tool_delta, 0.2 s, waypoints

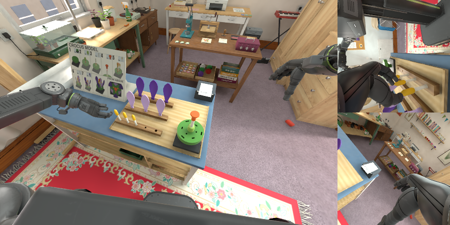R 358 256 308, 0 100 0, 12 0 99, 81, tips 13 -10 103, 18 89 104, 3 90 105, -11 90 102, -24 88 86. L -291 452 361, 47 71 52, -74 0 67, 26, tips 13 -20 104, 20 -59 105, 6 -58 105, -8 -34 56, -18 -33 50. Base. Head 7 52. Camera 588, 0 79 62, 100 0 0

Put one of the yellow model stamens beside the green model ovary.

R500500500 L505503502500499501501t500500500i500500500m500499500r500500501l500500500 B500500500
